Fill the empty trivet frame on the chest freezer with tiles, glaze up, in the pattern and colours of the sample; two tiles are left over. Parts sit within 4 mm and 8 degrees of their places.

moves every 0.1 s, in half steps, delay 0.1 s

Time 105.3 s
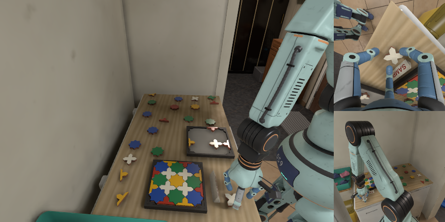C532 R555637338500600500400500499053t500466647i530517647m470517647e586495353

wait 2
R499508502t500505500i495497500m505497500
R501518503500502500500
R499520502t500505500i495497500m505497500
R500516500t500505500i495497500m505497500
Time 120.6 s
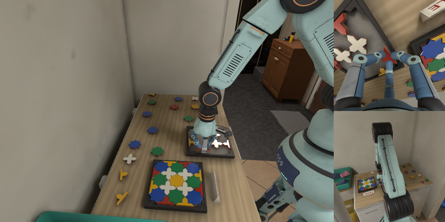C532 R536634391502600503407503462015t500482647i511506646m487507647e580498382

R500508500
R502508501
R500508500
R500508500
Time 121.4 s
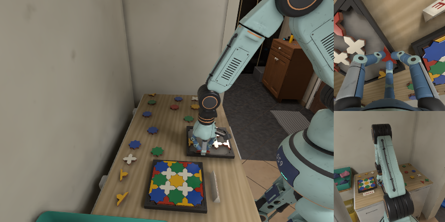C532 R536636391502600504407503463015t500482646i511506646m487508647e578499382

Rt500500501i500499500m500499500
Rt500498500i502501500m498501500
Rt500496500i504502500m496502500
Rt500494499i508505500m494504499
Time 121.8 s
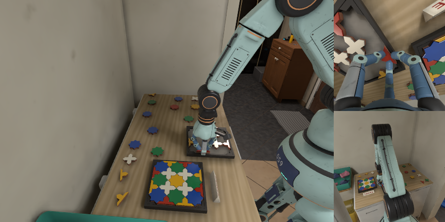C532 R536636391502600504407503463017t500481647i512506646m486508647e578499382

Rt500496500
Rt500500501m497502500
Rt500502500
hold
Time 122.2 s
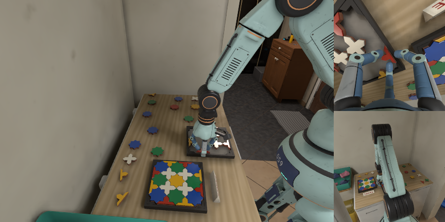C532 R536636391502600504407503463030t500476647i519511646m481511646e578499382

hold
R494488499t500488500i510506500m490506500
R482476499500498500500
R451478497497492501500
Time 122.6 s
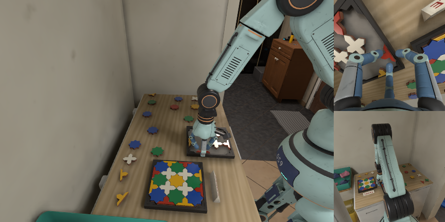C532 R535634391502600504407503462040t500471647i524514646m476514647e578499381

R421488496497486501500
R404496495498484499500
R395500495499484502500
R393502494499484502500
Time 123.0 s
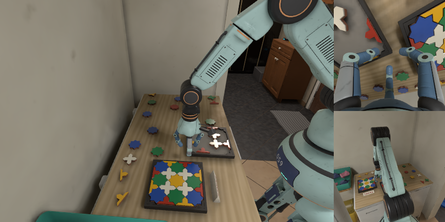C532 R517632390502600502412503453052t500466647i529517646m470517647e574503381

R396500493499484502500
R397500494497484501500
R395500495496484502500
R395502495498484503500
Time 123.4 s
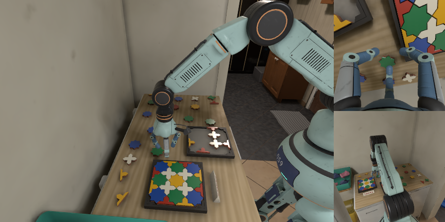C532 R494632389502600501418502443053t500466647i530517646m470517647e563516381

R395502495499484502500
R395504495499484502500
R399506495498486503500
R420512495500488504500
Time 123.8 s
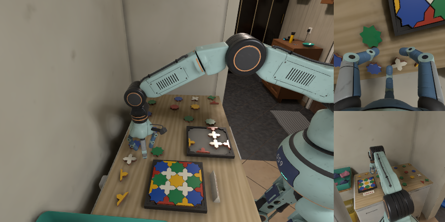C532 R472633388502600500425501433053t500466647i530517646m470517647e553536381

R446520497500492504500
R471518497
R488514500
R497506501
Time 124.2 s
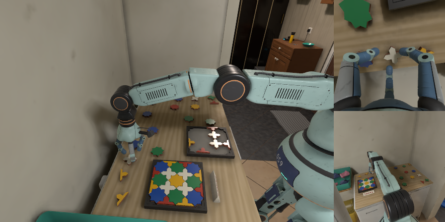C532 R462636388500600500429500430053t500466647i530517646m470517647e547559380

hold
hold
hold
hold
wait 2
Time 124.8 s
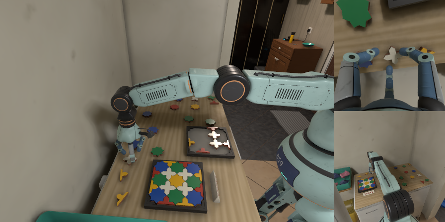C532 R462637388500600500429500430053t500466647i530517646m470517647e547559380

R500508500500498500500t500505500i496498500m504497500
R500518500
R500520500t500505500i496498500m504497500
R500516500t500505500i496498500m505498500
R500508500t500505500i496498500m505498500
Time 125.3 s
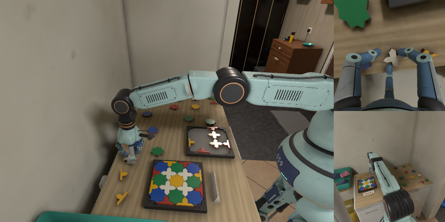C532 R462640388500600500429500429044t500471646i526515646m474515647e547561380

Rt500505500i496498500m505498500
Rt500505500i496498500m505497500
Rt500505500i496498500m505497500
Rt500505500i501500500m500500499
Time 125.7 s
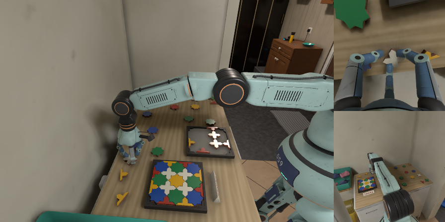C532 R462641388500600500429500429033t500477646i522513647m479512647e547562380

Rt500505500i501501500m500501499
Rt500505500
Rt500505500
Rt500505500
